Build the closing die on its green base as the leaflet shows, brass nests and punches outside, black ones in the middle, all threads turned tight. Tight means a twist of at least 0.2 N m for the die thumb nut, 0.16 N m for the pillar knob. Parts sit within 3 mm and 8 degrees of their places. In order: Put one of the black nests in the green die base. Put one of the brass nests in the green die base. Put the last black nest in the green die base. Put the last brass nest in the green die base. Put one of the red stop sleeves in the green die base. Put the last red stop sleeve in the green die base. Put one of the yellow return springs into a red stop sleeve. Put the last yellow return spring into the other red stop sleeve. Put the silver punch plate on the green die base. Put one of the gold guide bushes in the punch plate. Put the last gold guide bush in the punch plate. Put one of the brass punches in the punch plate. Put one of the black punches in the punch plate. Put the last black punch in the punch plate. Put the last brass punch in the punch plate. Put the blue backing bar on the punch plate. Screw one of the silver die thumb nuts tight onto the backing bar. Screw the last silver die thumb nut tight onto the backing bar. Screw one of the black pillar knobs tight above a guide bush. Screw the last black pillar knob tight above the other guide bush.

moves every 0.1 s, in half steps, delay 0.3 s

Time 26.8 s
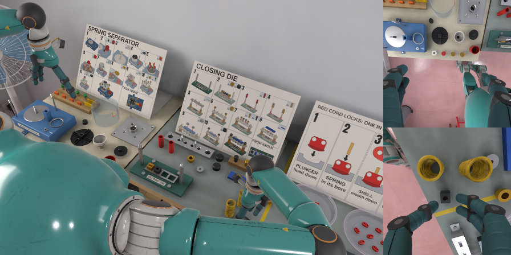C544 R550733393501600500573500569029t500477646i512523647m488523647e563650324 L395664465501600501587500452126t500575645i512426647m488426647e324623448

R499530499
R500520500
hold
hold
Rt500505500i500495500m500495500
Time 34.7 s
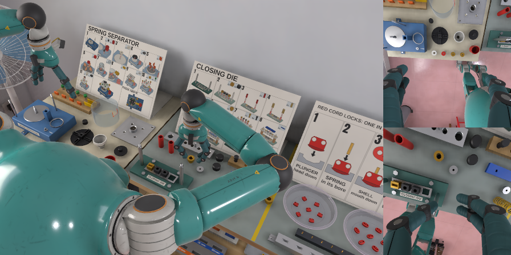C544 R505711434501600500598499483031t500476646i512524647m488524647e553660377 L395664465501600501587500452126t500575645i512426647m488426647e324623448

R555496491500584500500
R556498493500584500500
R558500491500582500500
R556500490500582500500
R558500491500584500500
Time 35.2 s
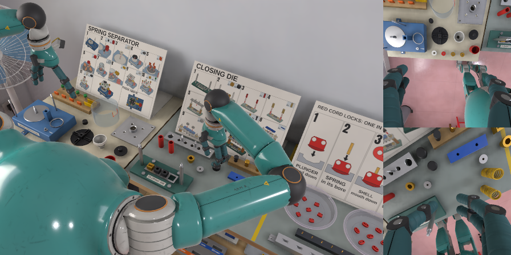C544 R522709432500600499551499414031t500476646i512524647m488524647e558658367 L395664465501600501587500452126t500575645i512426647m488426647e324623448

R556504493499582499500
R558506491499582499500
R558506491501584499500
R561508491501584499500
R562512490501584499500
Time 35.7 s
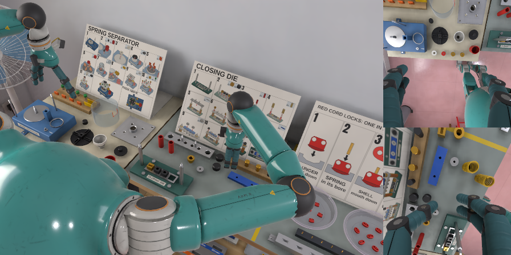C544 R538709429500600499476499403031t500476646i512524647m488524647e560657359 L395664465501600501587500452126t500575645i512426647m488426647e324623448

R562514490500582500500
R563520491500582500500
R566526491501582499500
R566536491500582497500
R562548490499580499500
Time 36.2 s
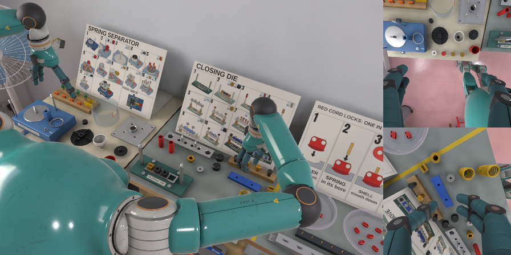C544 R554712427500600499414499448031t500476646i512524647m488524647e562658353 L395664465501600501587500452126t500575645i512426647m488426647e324623448

R551560493500572500500
R539568493501562499500
R524562495501546499500
R510548498501530499500
R503528500500516500500
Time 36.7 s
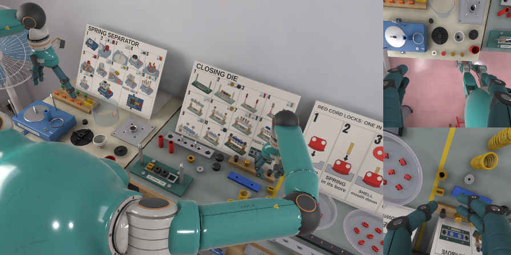C544 R570721424500600499401500514031t500476646i512524647m488524647e562662351 L395664465501600501587500452126t500575645i512426647m488426647e324623448

hold
hold
hold
R501514501
R504528501501498499500
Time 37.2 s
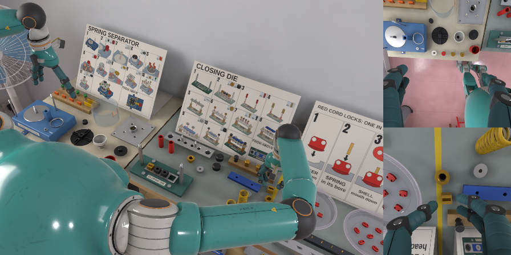C544 R574734424500600500410500544031t500476646i512524647m488524647e561667351 L395664465501600501587500452126t500575645i512426647m488426647e324623448

R504534501
R501530501
R499518501
R500506500
hold
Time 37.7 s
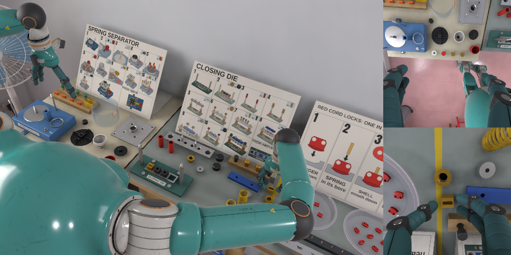C544 R575739424500600500410500543031t500476646i512524647m488524647e560669352 L395664465500600501587500452126t500575645i512426647m488426647e324623448

Rt500505500i500495500m500494500
Rt500506500i500494500
Rt500506500i500494500m500494500
Rt500506499i500494499m500493499
Rt500506499i500494499m500493499
Rt500503499i500497499m500497499
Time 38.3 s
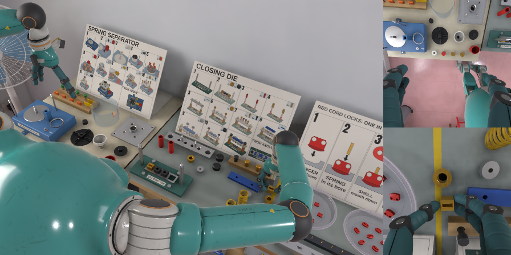C544 R575741424500600500410500543024t500479646i512520647m488520647e560670352 L395664465501600501587500452126t500575645i512426647m488426647e324623448

Rt500508497i500495498m500495498
Rt500512496i500492497m500492497
Rt500512495i500491497
Ri500491497m500491497
hold
hold
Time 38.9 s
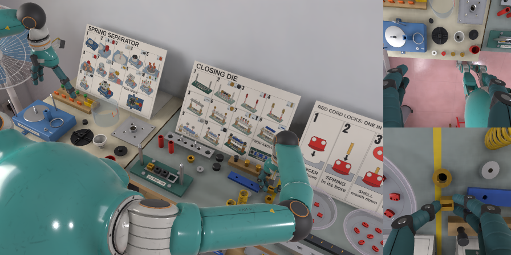C544 R575741424500600500410500543017t500482646i512517647m488517647e560670352 L395664465501600501587500452126t500575645i512426647m488426647e324623448

R493484502t500509497i500492497
R479468502t500508498i500493498m500493498
R446466507
R413476511t500508497
R390486515t500510496m500492497
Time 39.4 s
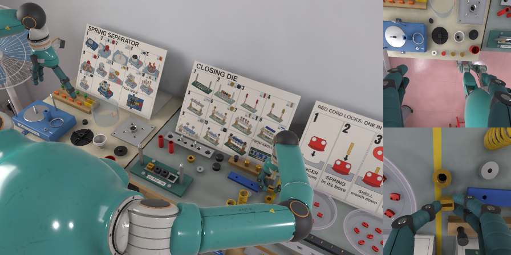C544 R575741424500600500410500543017t500483645i512517647m488517647e560670352 L395664465501600501587500452126t500575645i512426647m488426647e324623448

R382494515t500511496i500492498m500491497
R376500515t500512496i500491497
R376504515
R387510515m500490496
R400518513
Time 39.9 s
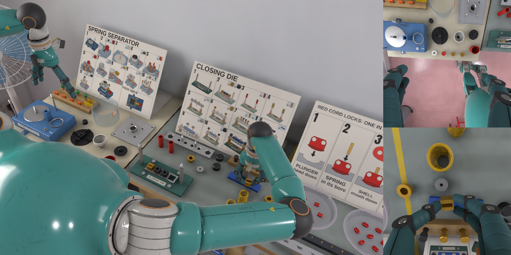C544 R551734427501600501410501543017t500483646i512517647m488517647e560669353 L395664465500600501588500452126t500575645i512426647m488426647e324623448

R431524509
R462526505
R484522502
R496516499
R500508500t500510496i500488496m500498500
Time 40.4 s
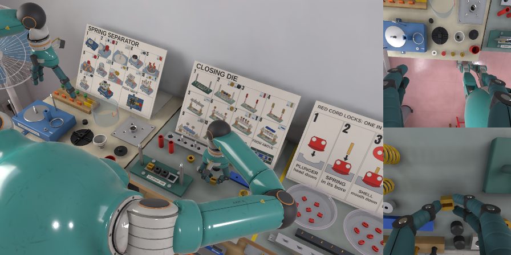C544 R524737430501600501410500543016t500483646i512517647m488516647e555676363 L395664465500600501588500452126t500575645i512426647m488426647e324623448

R500504500
hold
hold
R500502500499500499500t500505498i500494498m500499500
Rt500499500i500499500m500500499
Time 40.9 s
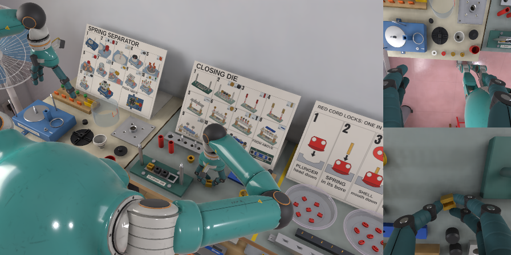C544 R521741431500600501410500544012t500485645i512517647m488511645e554678364 L395664465501600501587500452126t500575645i512426647m488426647e324623448

Rt500498500i500501500m500502500
Rt500498500i500503500m500503500
Rt500497500i500504500m500505501
hold
Ri500501500
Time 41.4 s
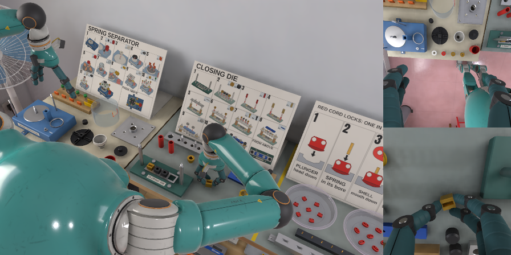C544 R521741431501600500410501544014t500483646i512518647m488511645e554678364 L395664465500600501588500452126t500575645i512426647m488426647e324623448

Ri500499500m500502501
Rm500503501
Rm500503501
Rt500499500
hold
Ri500499499m500501500
Rm500501500
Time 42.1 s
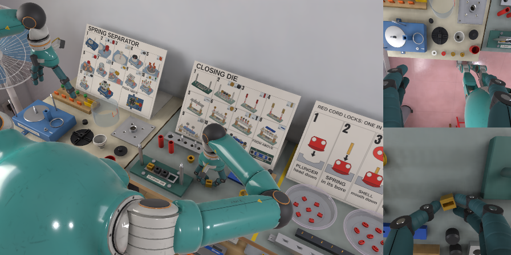C544 R521741431501600500410501544022t500480646i512520647m488518646e554679364 L395664465501600501587500452126t500575645i512426647m488426647e324623448

Rm500501500
R500492500500498500500t500497500i500503500m500504500
R500478500500496500500
R500474500500476500500e507476501
R500482500500444500500
R501490499500424500500
R500494500499418501500
R500494500499418501500
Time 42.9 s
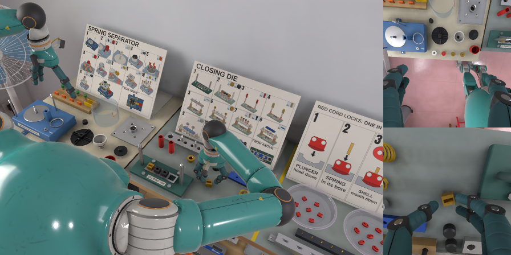C544 R521737431501600500405501531028t500477646i512522647m488522647e555676365 L395664465501600501587500452126t500575645i512426647m488426647e324623448

R500494500500418500500
R500494500500418500500
R500494500500420500500
R501494499500420500500
R501492499499418501500
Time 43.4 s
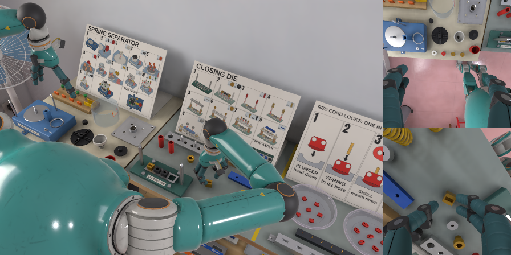C544 R521735431500600500410500457029t500476646i512522647m488522647e556672365 L395664465500600501587500452126t500575645i512426647m488426647e324623448

R501494499499436501500
R500498500500470500500
hold
hold
hold
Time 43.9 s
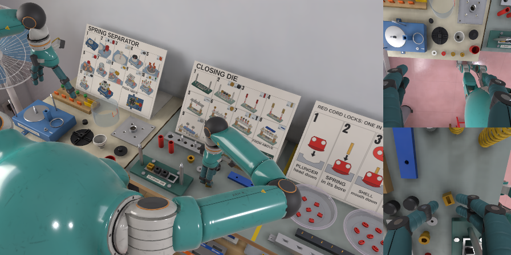C544 R522734430500600500455500411029t500476646i512522647m488522647e557668365 L395664465501600501587500452126t500575645i512426647m488426647e324623448

R496512499500470500500
R493524499500446500500
R496532499500458500500
R497534500500482500500t500505500i500496500m500496500
R499522499i500495500m500495500
R500508500t500506500i500495500
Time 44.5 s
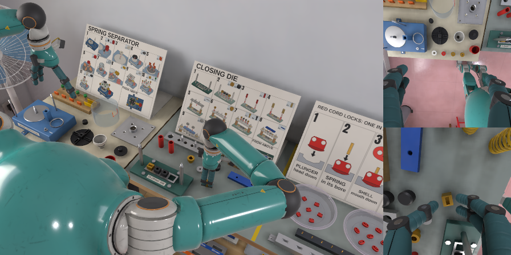C544 R521736430500600500475500403029t500476646i512522647m488522647e556669366 L395664465501600501587500452126t500575645i512426647m488426647e324623448

R500500500501500499500t500506500i500495500m500495500
R500500500t500505500i500495500m500495500
Rt500501500i500499500m500498500
Rt500505498i500497499m500497499
Rt500509496i500494498m500495498
